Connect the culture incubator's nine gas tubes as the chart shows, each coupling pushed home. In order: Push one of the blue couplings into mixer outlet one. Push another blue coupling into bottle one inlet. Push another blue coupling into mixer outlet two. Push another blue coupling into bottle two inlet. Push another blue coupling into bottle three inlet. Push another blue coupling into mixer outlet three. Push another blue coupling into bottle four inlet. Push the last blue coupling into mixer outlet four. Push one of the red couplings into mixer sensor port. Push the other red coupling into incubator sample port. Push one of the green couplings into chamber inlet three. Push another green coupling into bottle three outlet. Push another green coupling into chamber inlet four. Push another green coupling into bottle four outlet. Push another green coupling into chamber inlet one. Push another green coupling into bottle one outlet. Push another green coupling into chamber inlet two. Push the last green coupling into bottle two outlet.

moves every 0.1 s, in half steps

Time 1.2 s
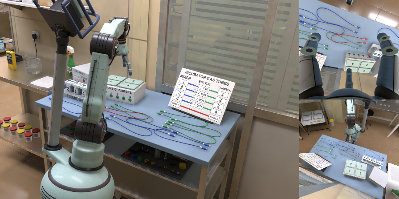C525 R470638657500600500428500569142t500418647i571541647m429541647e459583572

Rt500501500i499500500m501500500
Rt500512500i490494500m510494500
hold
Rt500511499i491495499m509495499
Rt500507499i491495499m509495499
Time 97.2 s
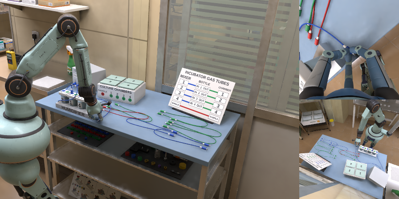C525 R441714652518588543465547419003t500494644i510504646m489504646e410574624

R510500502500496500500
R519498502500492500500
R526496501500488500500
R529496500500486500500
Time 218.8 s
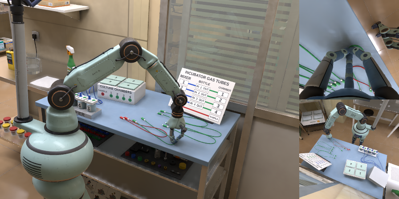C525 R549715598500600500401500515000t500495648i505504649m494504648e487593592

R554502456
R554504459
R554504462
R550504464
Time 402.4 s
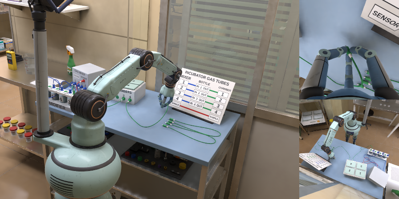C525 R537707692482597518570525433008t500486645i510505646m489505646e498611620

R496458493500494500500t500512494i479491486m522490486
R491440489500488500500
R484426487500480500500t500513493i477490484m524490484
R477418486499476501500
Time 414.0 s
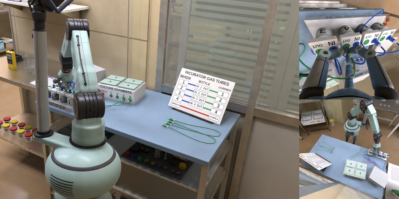C525 R382686698483591538454458578007t500488644i509505645m490506646e423577612

R499512501
R499512501
R499514501
R499516501
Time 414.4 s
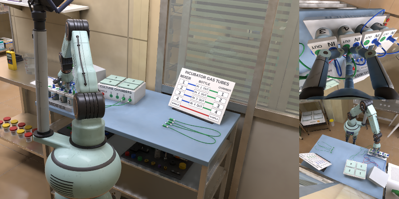C525 R382687698482591538454458578007t500488644i509505645m490506646e423577612

R499518501
R500520500
R500522500
R500524503
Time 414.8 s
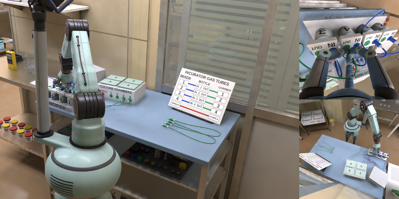C525 R382688698482591538454458578007t500489644i509506645m490507646e422577613

R500526503
R499522501
hold
hold
R500514503t500514493i477486484m524485483
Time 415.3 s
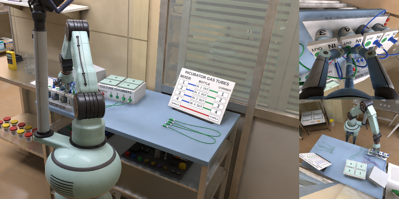C525 R382688698482591539454458578007t500489643i509506645m490507646e422578613

R500506503t500512494i479487486m522486485
R500500503t500511495i481488487m521487486
R500494500t500510495i481489488m520488487
Ri482490489m519489488
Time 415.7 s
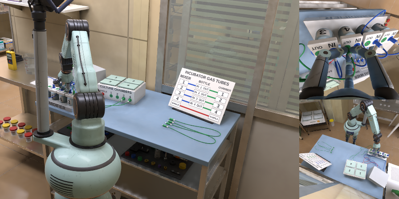C525 R382688698483591538454459579008t500487645i510504646m489505646e422577613

hold
Rt500511495i483492490m518490489
hold
Rt500510495m518491489
R500500500t500506496i489495493m512494492
R500502500t500498499i500501498m501500497
Rt500493501i507506500m494505500
Rt500493502i509507501m492505501
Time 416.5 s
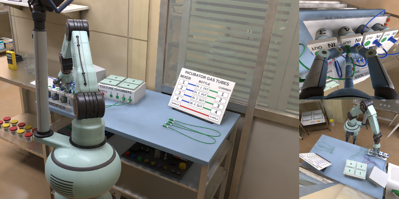C525 R382688698483591538454459579012t500484645i512506645m488506646e422577613

Rt500493502i509507502m492506501
R500498500t500497501i504503501m494504501
R501494499i501500500m496503500
R503488497
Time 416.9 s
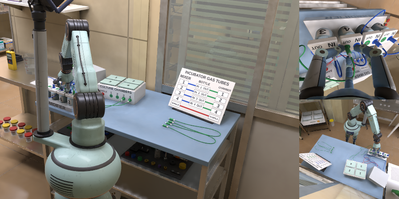C525 R382687698483591538454459579028t500479647i519511647m480511647e423577612

R504484493
R507482487
R511482480t500501500m501500500
R515482473
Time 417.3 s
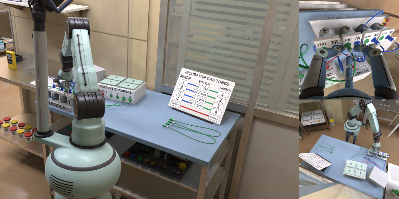C525 R384683695483591538454458579029t500478647i519511646m479512647e424574609

R513470479m502499500
R507456487
R503446491
R501442493m501499500
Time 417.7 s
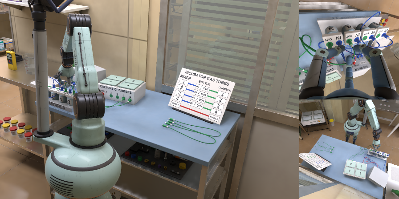C525 R386675691483591538454458578027t500479647i519511646m481511647e427569603

R504440493
R507446493499502501500
R527458490497510503500
R551470486493520504500
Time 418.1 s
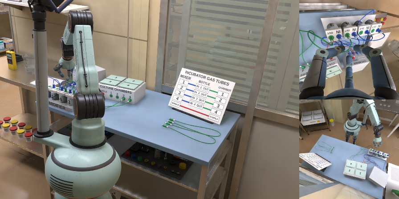C525 R388663689483591538457459580026t500479647i519511646m482511647e430564597

R576476480487530507500
R596480477483540509500
R612494475483546509500
R623508475482550510500
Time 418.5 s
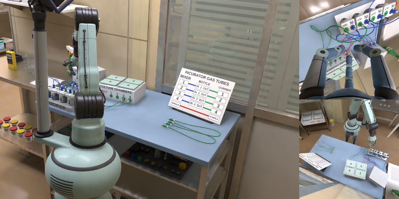C525 R409660684487594532484466593026t500479647i519511646m482511647e438560591

R626520475482552510500
R630530474482554510500
R629538475483554509500
R624542477482552507500
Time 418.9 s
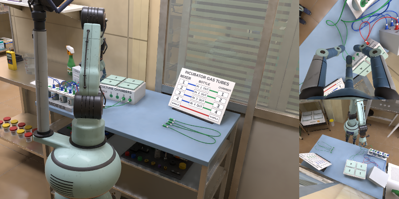C525 R436665679490596524524479595026t500479647i519511646m482511647e446559590

R623546475483552509500
R624550474483552509500
R623550472484552507500
R621552471486552509500
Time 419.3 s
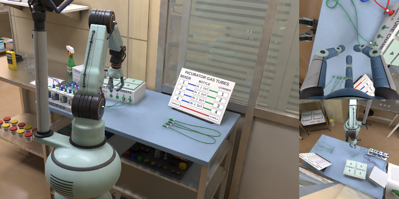C525 R463676673490598516560493580026t500479647i519511646m482511647e456562595

R620550470487552507500
R621548468487552507500
R623548467489552509500
R621548465489552509500
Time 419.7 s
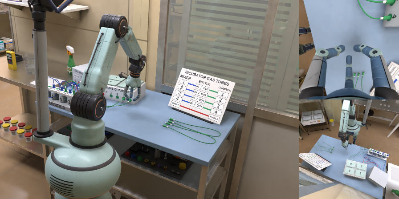C525 R490687666488599511586505551026t500479647i519511646m482511647e469568600

R620544464489554509500
R621540463492556509500
R617528461492554509500
R616520460493554510500t500503500i497498500m503498500
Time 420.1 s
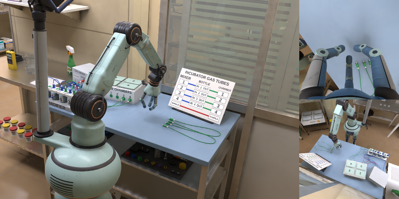C525 R516695658484598510598515511026t500479647i519511646m482511647e484576602

R609514461493554510500t500504498i496498498m504497498
R600514464493552510500t500502500i497499500m502499500
R579524471494546509500t500505498i495497498m506497498
R562536477496540507500t500499501i500500501m500500501
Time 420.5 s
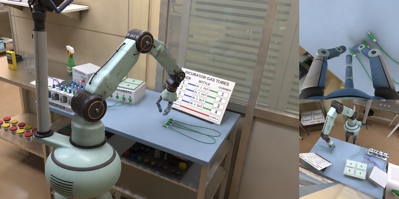C525 R537699650480597512594523473018t500483646i515509646m485509646e497584600

R545540486494532506500t500504499i496497498m505497498
R532538490496526504500t500498501i502501501m498501501
R521532493497520503500
R513522496499512504500
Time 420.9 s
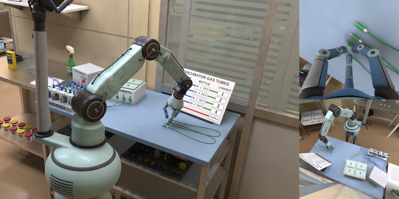C525 R545707648478597513585526453017t500483646i514508646m486508646e505592600

R506510497499506501500i501501501
R501504499500502500500
hold
hold
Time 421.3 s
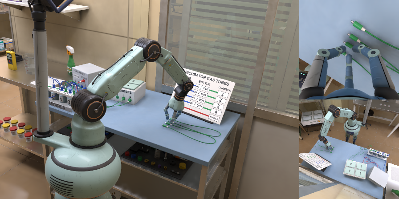C525 R546708648477596513583526451019t500482646i516509647m485509646e506593600

hold
R499504501500498500500
R499508504
R499510504499496499500
R499510504
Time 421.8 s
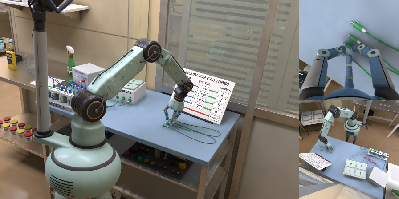C525 R545710648477597513584526453019t500482646i516509647m485509646e506594601

R497510506500496500500
R497510506
R499510504501498499500
R500508503
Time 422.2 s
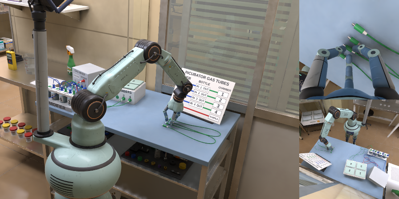C525 R545712649477597512585526454019t500482646i516509647m485509646e506595602

R501508501
R501506499
R500506500
R500508500
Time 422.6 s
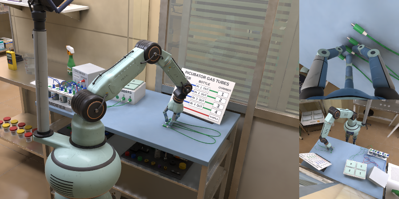C525 R545713649478597513585526455018t500482646i514508646m485509646e506596602

R500500500
hold
hold
hold
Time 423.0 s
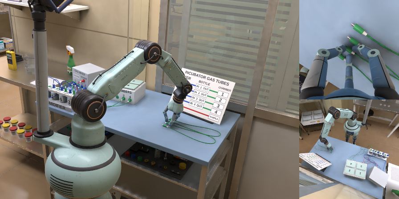C525 R545713649478597513585526455019t500482646i515509647m485509646e506596602

hold
hold
R500504500
R500506500
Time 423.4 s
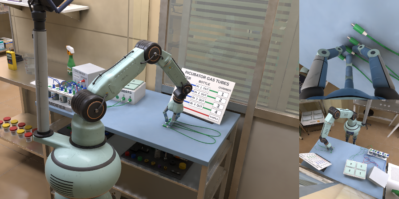C525 R545713649478597513585526455019t500482646i515509647m485509646e507596602

R499506501
hold
hold
R496502501
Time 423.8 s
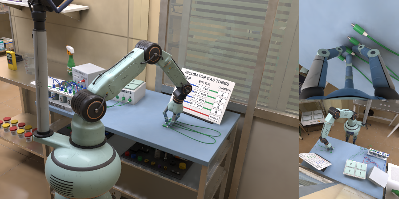C525 R545714649478597513585526455019t500483646i515509647m485509646e507597602

hold
R496504501t500499501
R497502503t500498501
R499502501
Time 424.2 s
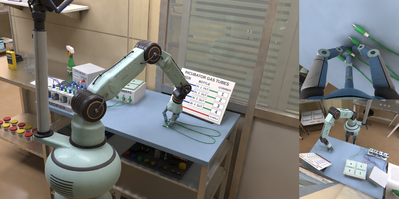C525 R544714650478597513585526455019t500483646i515509647m485509646e506596603

hold
hold
hold
hold
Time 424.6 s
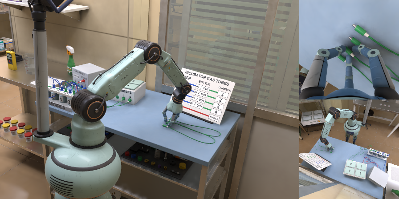C525 R544714650478597513585526455019t500482647i515509647m485509646e506596603

Ri496498500m504498500
Rt500501500
Ri496497500m504498500
Ri498499500m499501500
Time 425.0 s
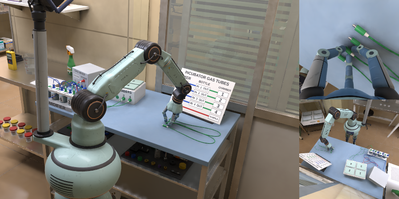C525 R544714650478597513585526455016t500482647i513507647m487508647e506596603

Rt500506498i493496496m508496496
hold
R500500500i493496496m509495496
R500492500t500506497i492496496
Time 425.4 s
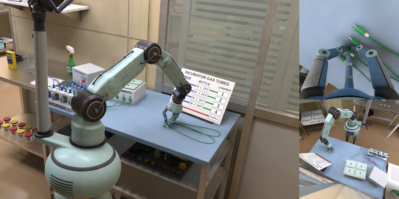C525 R544714650478597513585526455014t500483647i512506646m487507646e506596603

R500480500t500507497i491496496m509495496
R500468500i489496495m510495495
R500464500t500504498i488496494m512495493
R500478500t500504498i487496493m514494492
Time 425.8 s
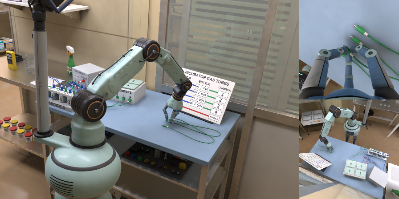C525 R544708650478597513585526455010t500487645i511505646m488506646e504593601

Rt500505498i486496492m515494492
R500500500499500501500t500506497i484495491m516494491
Rt500507497m517494491
Ri482495490m518493490
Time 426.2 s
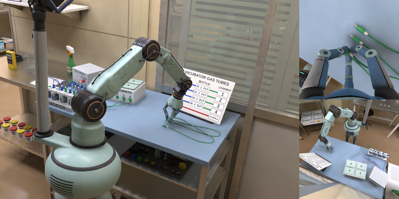C525 R544707650477597512585526454009t500488644i511505646m488506646e504593601

R501504501t500508497m519493489
R501520501t500508496i480494488m520492488
R500530500t500509496i479493488m521492487
R500528500t500509495i478493486m523491486
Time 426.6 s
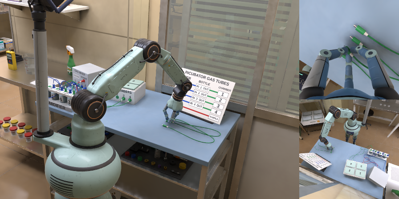C525 R544711650477597512585526454008t500489644i511505646m488506646e505595602

R500520500t500506497i485495492m516494492
Rt500501499i496499498m504498498
Rt500498500i501501500m499501500
Rt500496501i503502500m497501500
